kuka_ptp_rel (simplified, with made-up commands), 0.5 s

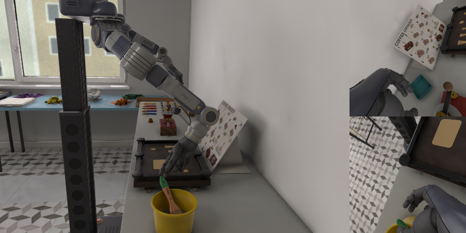R joints 60 71 -123 58 81 -88 -71, 300 -509 148, -52 -72 -45, -24 63 -74, 36, tips 15 21 124, 24 72 125, 6 72 125, -10 40 67, -21 39 60. L joints 87 98 -117 103 123 -32 -48, 411 340 291, 0 0 -100, -76 64 0, 30, tips 15 -24 124, 24 -69 126, 6 -69 125, -10 -40 66, -22 -39 60. Torso joints 769. Base. Camera 239 -1315 555, 10 96 -26, 99 -10 2

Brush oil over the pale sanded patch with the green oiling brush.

R: PTP_REL {A1 0.90, A2 -0.08, A3 -1.50, A4 1.84, A5 -2.22, A6 1.60, A7 -1.70}
L: GRIP(30.5)
